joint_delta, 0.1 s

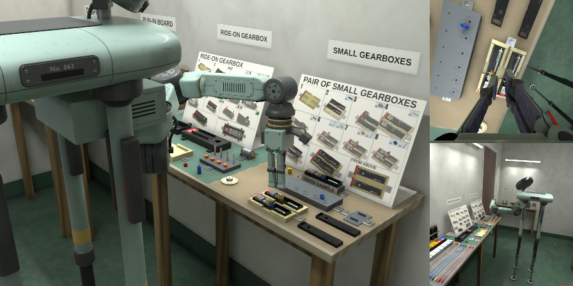R joints -52 98 77 127 70 90 -7, 567 -111 81, -8 -11 -99, -94 -33 11, 14. Torso joints 609. Base. Camera -261 -836 628, 59 71 -37, 77 -64 -1

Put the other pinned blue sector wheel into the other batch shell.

R495489510458492457389495 B500500500
